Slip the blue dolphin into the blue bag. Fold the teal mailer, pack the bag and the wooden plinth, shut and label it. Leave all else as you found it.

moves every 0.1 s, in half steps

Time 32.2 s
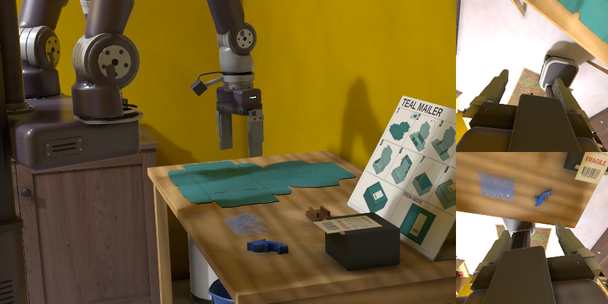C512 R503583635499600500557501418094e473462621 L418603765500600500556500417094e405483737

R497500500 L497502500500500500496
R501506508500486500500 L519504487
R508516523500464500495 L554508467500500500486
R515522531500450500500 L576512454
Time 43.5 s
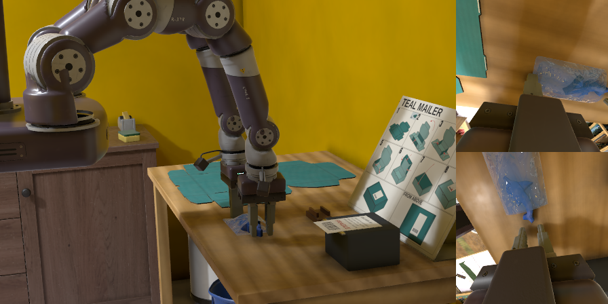C512 R512631647495599516598502519018e484510622 L501634688500600500525500403000e469512685

R499500502535486508500
R499500504535488508492
R499500504535488508500
R498500506535490508500
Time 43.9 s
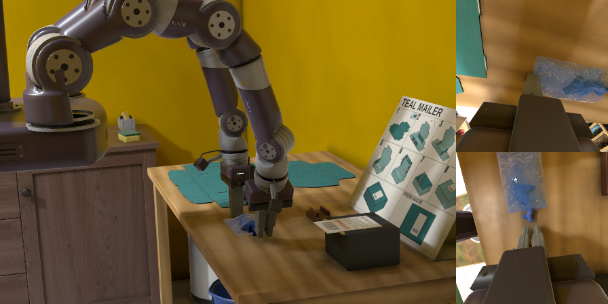C512 R514631647487591540596501528010e487515613 L501634688500600500525500403000e469512685

R496502505537492510500
R495502505537494510500
R492504506537496510500
R492504508533498509503
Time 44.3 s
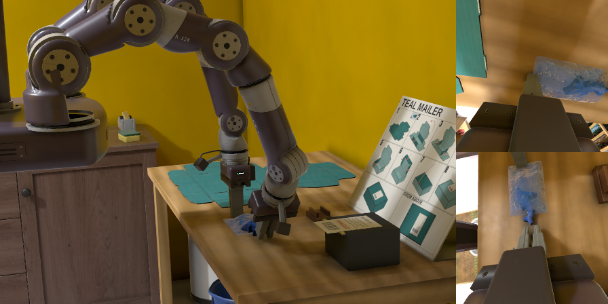C512 R514632649479576561595501532011e490524604 L501634688500600500525500403000e469512685

R490502514521498506500
R488500521508500502495
R486500527502500499500
R486500527
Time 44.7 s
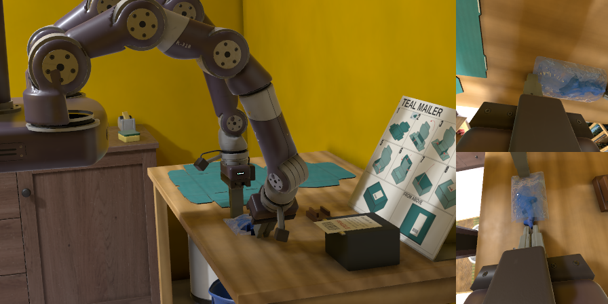C512 R512632653478572566595500532006e491527604 L501634688500600500525500403000e469512685

R489500526
R489500526
R486502527
R489502526
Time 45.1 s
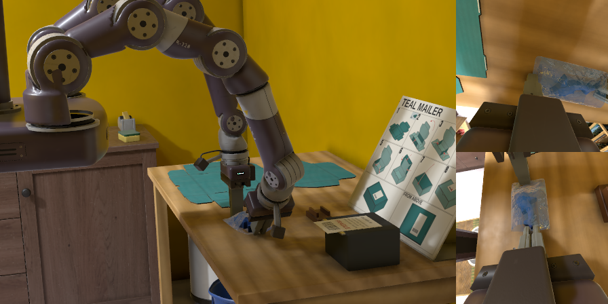C512 R511632658478572566595500532007e489528608 L501634688500600500525500403000e469512685

hold
R493500502500500500508
R499498483
R506492464500500500509
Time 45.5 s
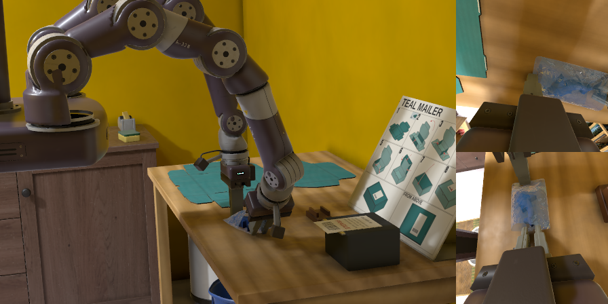C512 R511632657478572566595500532024e489528608 L501634688500600500525500403000e469512685

R509482455496502499500
R509474455488504497500
R505464466479504494500
R502452478473506492500
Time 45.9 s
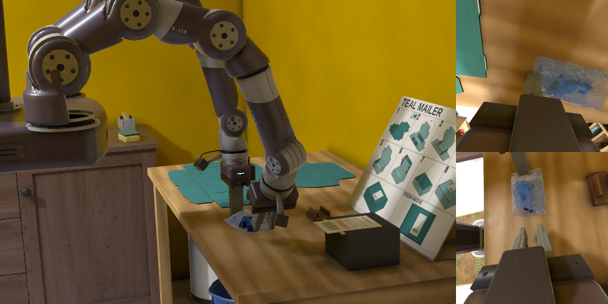C512 R514625648482579558596500529024e489519604 L501634688500600500525500403000e469512685

R502448484469506491500
R502452486469506491500
R500470494479504492500
hold
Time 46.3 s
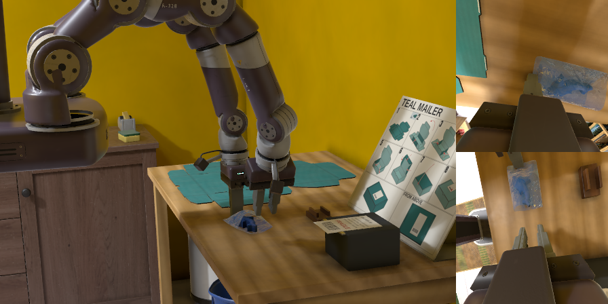C512 R515617645489589544597500525024e485504607 L501634688500600500526500403000e469512685

R495498503
hold
R496498501499502502500 L496498501
R507484490497518503500e522506496 L496460501e506522500
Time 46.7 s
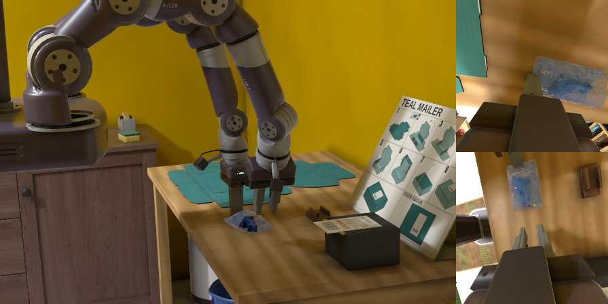C512 R515617644489589543597501523024e484504607 L500633688500600500525500403000e469511685

R521470477493534504497 L498418501
R531474465490548506500 L503402511
R537486458488558507500 L510414524501500498500
R541494457485562508496 L528440547501500496500
